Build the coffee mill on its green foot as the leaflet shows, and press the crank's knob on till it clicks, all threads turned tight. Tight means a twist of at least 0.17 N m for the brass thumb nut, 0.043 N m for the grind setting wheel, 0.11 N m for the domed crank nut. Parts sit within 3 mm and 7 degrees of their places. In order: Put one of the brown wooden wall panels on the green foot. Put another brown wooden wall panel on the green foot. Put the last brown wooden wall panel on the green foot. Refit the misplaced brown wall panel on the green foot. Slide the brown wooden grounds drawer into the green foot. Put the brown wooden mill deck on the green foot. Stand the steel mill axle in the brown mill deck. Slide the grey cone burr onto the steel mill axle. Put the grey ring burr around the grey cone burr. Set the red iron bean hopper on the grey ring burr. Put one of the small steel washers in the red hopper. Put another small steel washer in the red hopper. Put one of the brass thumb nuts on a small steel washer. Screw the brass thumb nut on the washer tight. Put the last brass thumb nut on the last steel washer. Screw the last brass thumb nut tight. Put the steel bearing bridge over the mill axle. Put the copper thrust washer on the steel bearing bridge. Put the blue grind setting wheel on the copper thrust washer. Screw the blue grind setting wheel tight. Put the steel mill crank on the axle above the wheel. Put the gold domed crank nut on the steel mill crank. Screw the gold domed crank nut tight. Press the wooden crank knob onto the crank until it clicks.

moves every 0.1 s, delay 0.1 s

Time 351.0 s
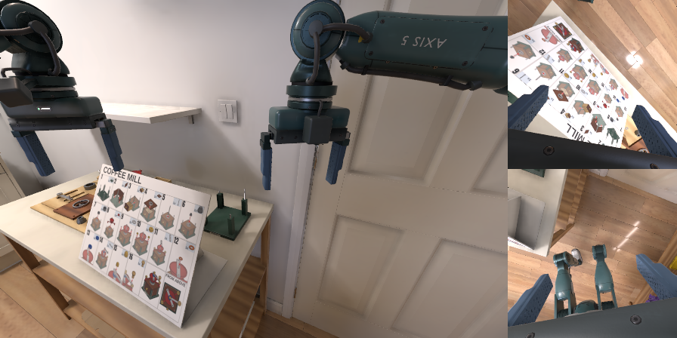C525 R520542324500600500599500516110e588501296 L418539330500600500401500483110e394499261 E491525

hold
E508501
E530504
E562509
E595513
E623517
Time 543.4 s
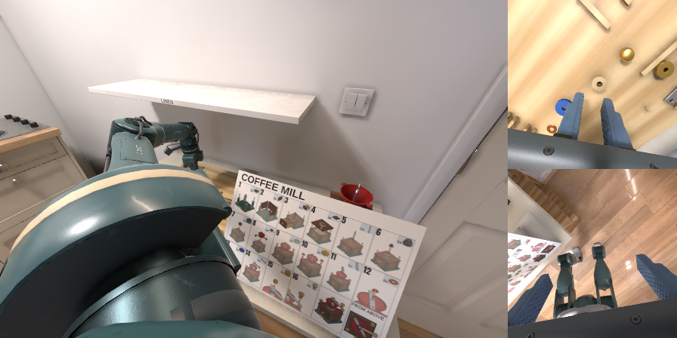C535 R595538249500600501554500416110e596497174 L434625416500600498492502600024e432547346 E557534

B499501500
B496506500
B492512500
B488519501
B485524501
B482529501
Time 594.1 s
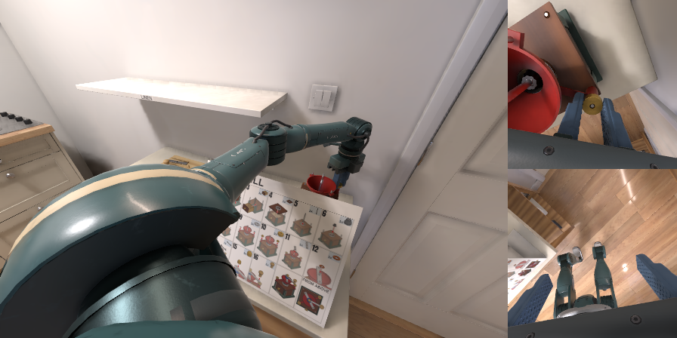C535 R595538249500600500554500416110e596497174 L575609382500600501595500531024e507551349 E557534

L500500500501559500500
L500500500501559500500
L500501500501559501500
L500501500501559501500
L500501500501560500500
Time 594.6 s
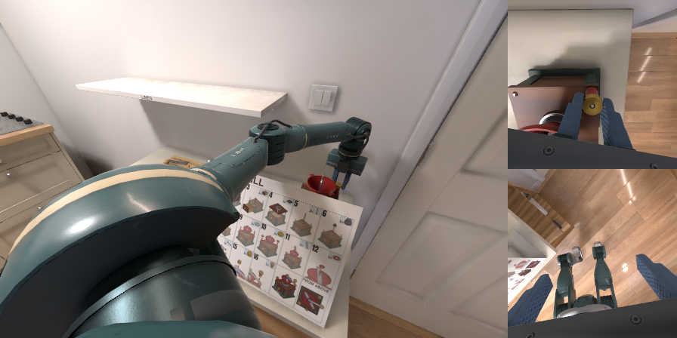C535 R595538249500600501554500416110e597497175 L575609382500600501571500430024e507551349 E557534

L500500500501560500500
L500500500501559500500
L500500499501559501500
L500500499501560501500
L500501499501560500500
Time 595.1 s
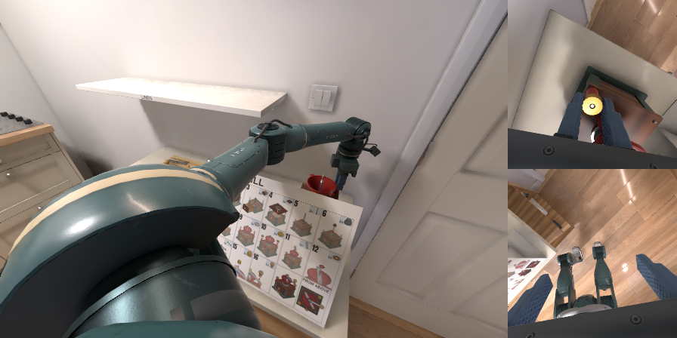C535 R595538249500600500554500416110e596497174 L575609382500600500470500405024e507551349 E557534

L500501499501559500500
L500501499501559500500
L500501499501560500500
L500501499500560500500
L500501499500559501500
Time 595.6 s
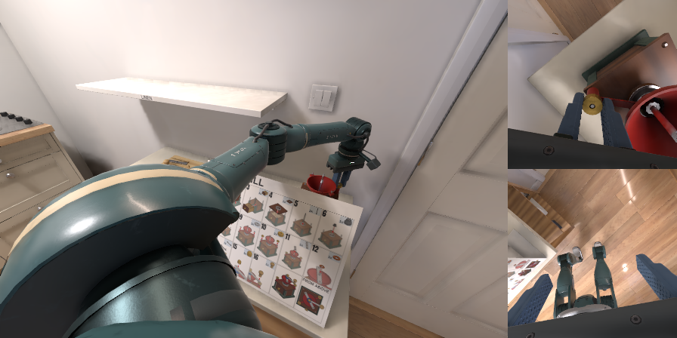C535 R595538249500600500554500416110e596497174 L575609382500600500401500484024e507550349 E557534

L500501499501558501500
L499501499501554500500
L499501499500546500510
L499501499500528501506
L500500500
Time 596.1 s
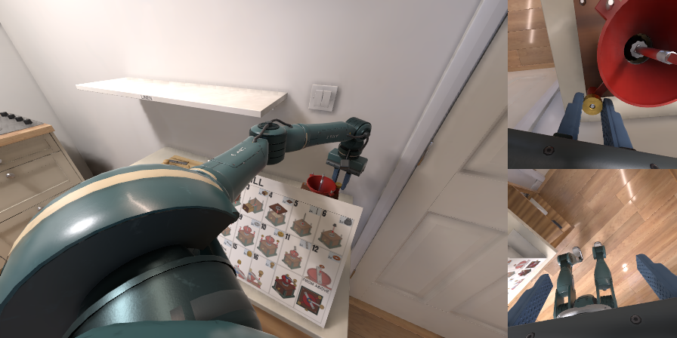C535 R595538249500600500554500416110e596497174 L575609382500600500433500574028e507550349 E557534

hold
hold
hold
L500500500500481500500
L500499500500462500500
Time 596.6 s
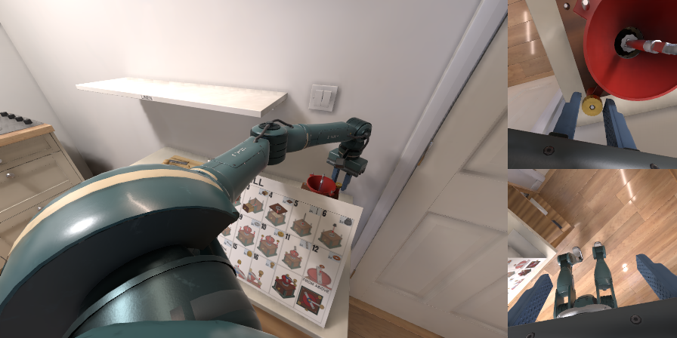C535 R595538249500600501554500416110e596497175 L575609382500600500438500578030e508550349 E557534

L500500500500450500500
L500500500499444500500
L500500500499441500500
L500500500499440500500
L500500500500441499500
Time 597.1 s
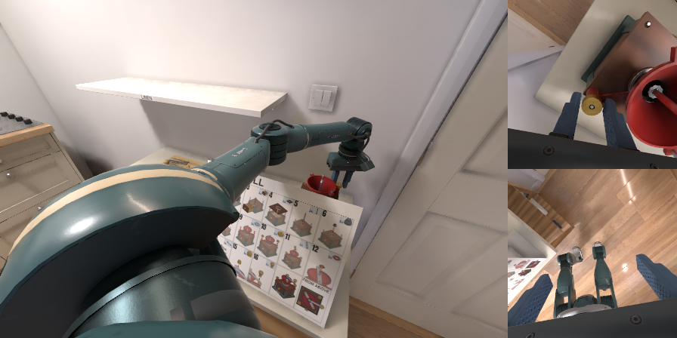C535 R595538249500600501554500416110e596497175 L575609382499600500400499491030e508551349 E557534

L500500500500441499500
L500500500499441500500
L500500500499441500500e500497500
L501500500499441500500
L500499500499440500500
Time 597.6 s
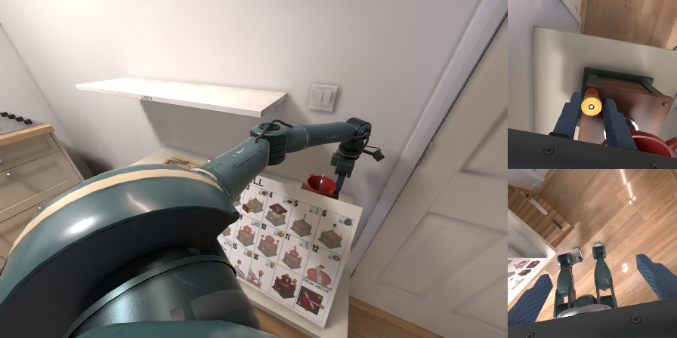C535 R595538249500600501554500416110e596497175 L575610382500600500462500408030e508551349 E557534

L500500499499440500500
L500500500500441500500
L500500500500441500500
L500500500499441500500
L500500500499441500500
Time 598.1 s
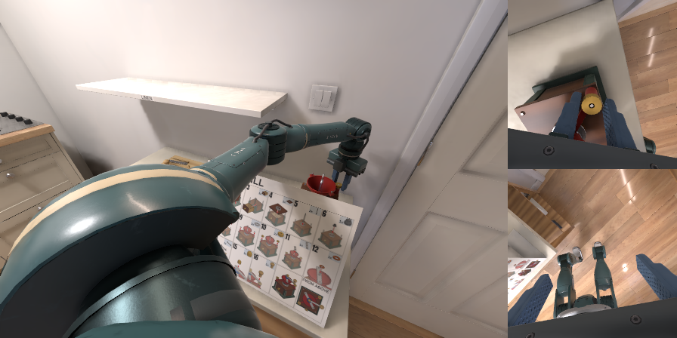C535 R595538249500600500554500416110e597497175 L575609382500600500565500424030e507551349 E557534

L500500500499441500500
L500500500499441500500
L500500501500440500500
L500500500500440500500
L500500499499441500500
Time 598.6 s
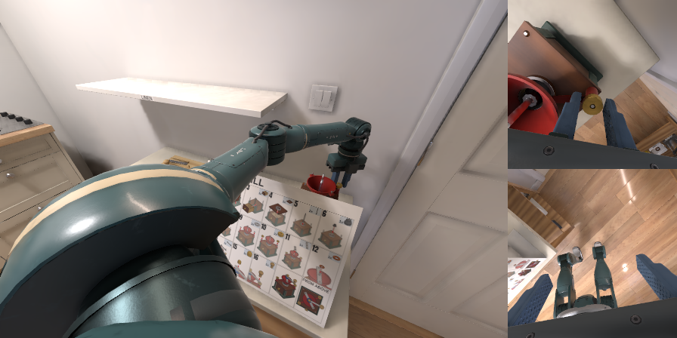C535 R595538249500600501554500416110e597497174 L575609382500600501597499523030e507551349 E557534

L500500500499441500500
L500501500499442500500
L500501500499446500500
L500500500500454500470
L500500500500473500500
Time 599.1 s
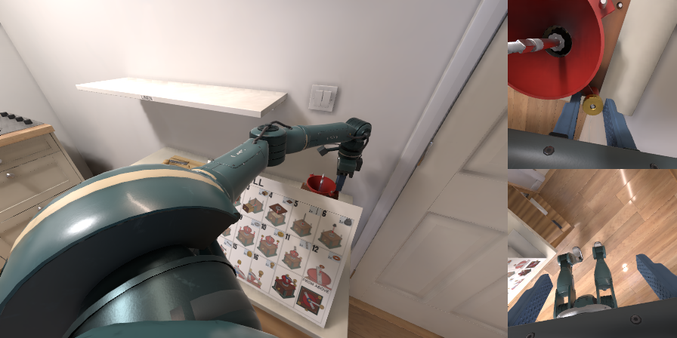C535 R595538249500600501554500416110e597497175 L575610382500600500529500596029e508551349 E557534

hold
L500500500500498500500
hold
hold
L500500500500519500500
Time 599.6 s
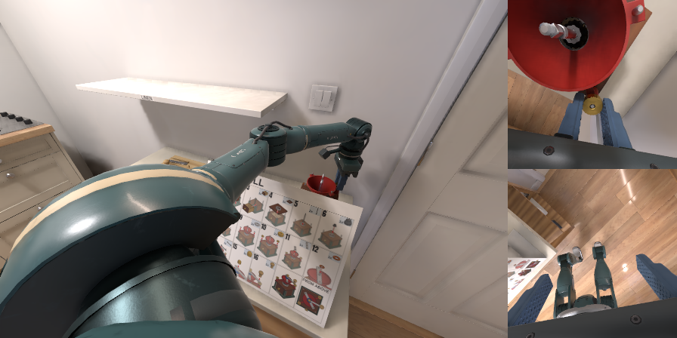C535 R595538249500600501554500416110e597497175 L575610382500600501513499599023e508552349 E557534

L499500500500539500500
L499500500500551501500
L500500500500556501500
L500500500501559500500
L500500500501559500500
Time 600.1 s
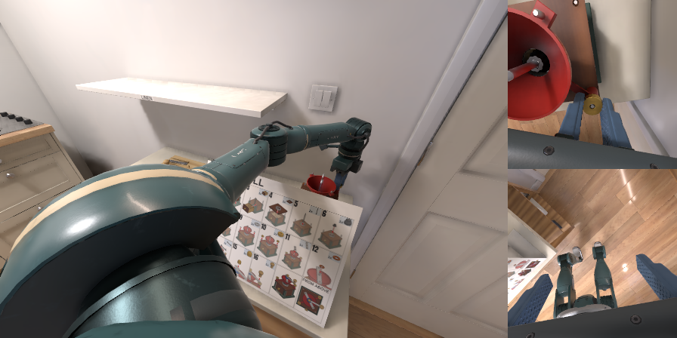C535 R595538249500600501554500416110e597497175 L575610382500600500580500560022e508551349 E557534

L500500500501559500500
L500500500501559500500
L500500500501559500500
L500500500501560500500
L500500500501560500500
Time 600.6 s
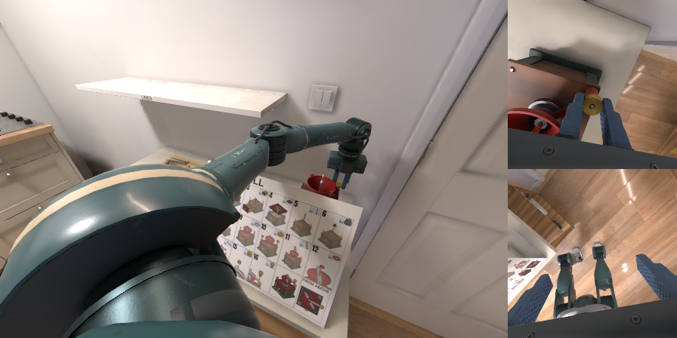C535 R595538249500600500554500416110e597497174 L575610382500600500590500456022e508551349 E557534

L500500500501559500500
L500500500501559500500
L500500500501559500500
L500500500501560500500
L500500500501560500500
